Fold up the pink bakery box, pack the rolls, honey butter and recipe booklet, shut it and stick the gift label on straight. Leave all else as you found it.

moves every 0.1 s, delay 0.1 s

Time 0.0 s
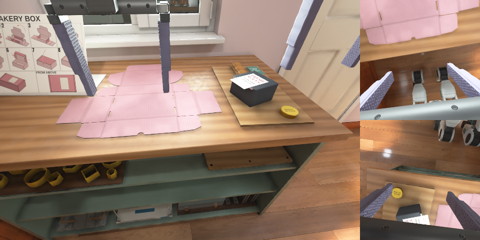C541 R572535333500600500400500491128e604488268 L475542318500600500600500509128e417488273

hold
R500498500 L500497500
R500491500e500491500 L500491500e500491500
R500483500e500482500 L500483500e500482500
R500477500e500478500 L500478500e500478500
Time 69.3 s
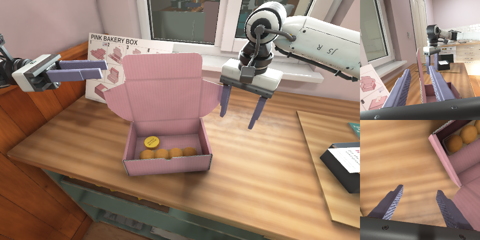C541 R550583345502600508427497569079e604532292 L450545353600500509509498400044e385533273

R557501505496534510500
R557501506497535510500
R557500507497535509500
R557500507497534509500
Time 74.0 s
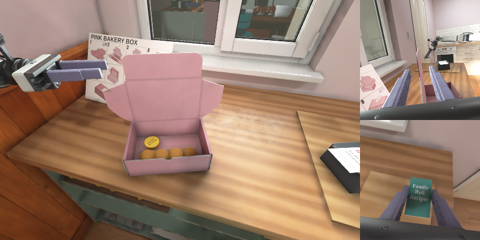C541 R665583359515579560597500476054e636539245 L450545353600500509509498400044e385533273

R437499491499496500500
R434502490499496501500
R434502490500495501500
R434501490500495501500
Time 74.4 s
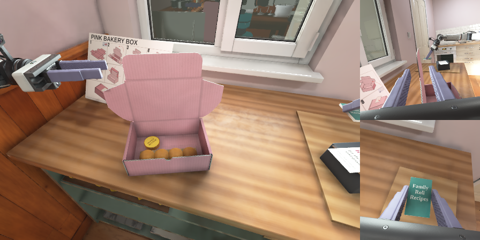C541 R641582355513579561598499480054e637537240 L450546353600500509509498400044e385533273

R434501490499496501500
R433502490499495501500
R434502490500495501500
R434501490500496501500
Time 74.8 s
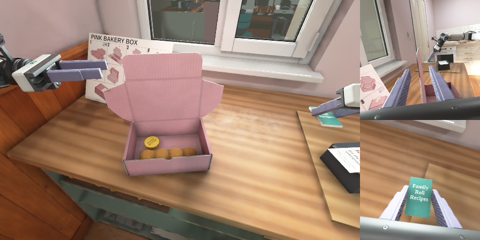C541 R608582350508578561599499488054e636538243 L450546353600500509509498400044e385533273

R434500490499496500500e493504529 Le501500500
R435500490499495500500e490503534
R435500491500495501500e486505538
R435501490500496501500e480506544
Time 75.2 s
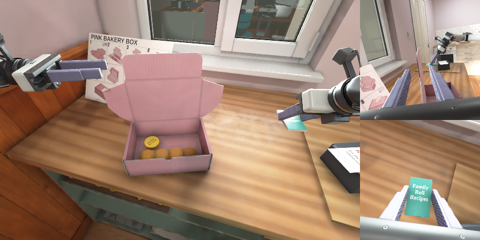C541 R583582346505579562600499493054e634540254 L450545353600500509509498400044e385533273

R435500490500496500500e475505548
R435501490500496500500e470504549
R436501491500495500500
R437501492500496501500
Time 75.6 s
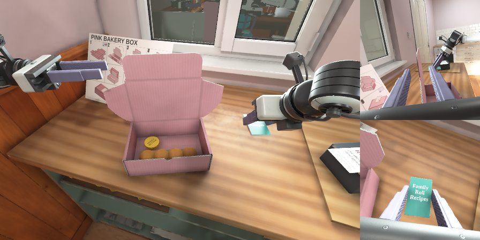C541 R554583342501579562600500499054e623542274 L450546353600500509509498400044e385533273

R438503493499497501500
R439503494500497500500
R439503494500497500500e445499534
R439503494
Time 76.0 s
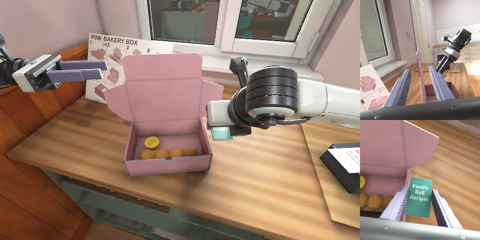C541 R523584338497579561600500505054e595544298 L450546353600500509509498400044e385533273

R440503495500498501500
R440503495500497501500
R443503494501497500500e449487512
R465502496501498500500e469484506 Le500500500
